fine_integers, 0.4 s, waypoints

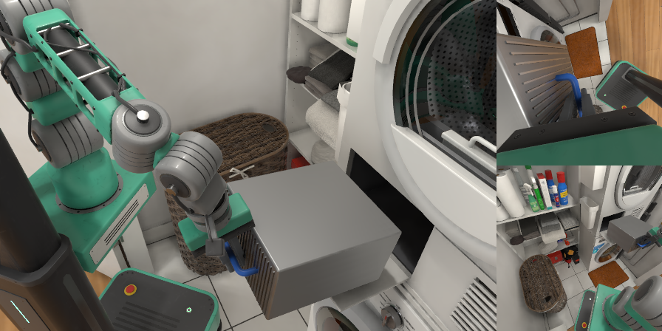R -63 -440 1018, 15 -15 -98, -69 70 -21, 11. Camera -444 -620 1618, 70 27 -66, 34 -94 -2
-6283,-44045,101792,-11535,28170,-2975,1141

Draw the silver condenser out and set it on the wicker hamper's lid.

-6007,-43715,102135,-11760,27771,-3759,0
